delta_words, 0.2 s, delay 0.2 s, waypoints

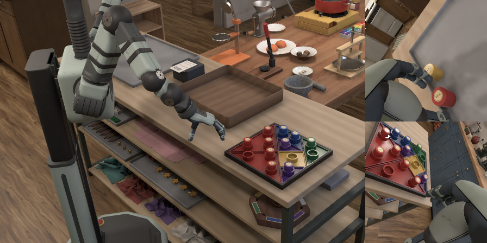R 3 837 1234, -1 100 0, 99 1 11, 81, tips 13 -10 103, 18 89 104, 3 90 105, -11 90 102. L -496 978 2226, 0 100 -1, 64 -1 -77, 50, tips 12 -8 105, 21 -70 106, 5 -70 105, -8 -34 55. Base. Camera 1039, -5 53 85, 100 9 0

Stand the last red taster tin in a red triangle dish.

R left 1 up 1 away 2 tipaway 0t500500500r500500500 L left 2 down 2 away 2 tipaway 0 close 1t500500500i500500500m500501500r500500499 B500500500
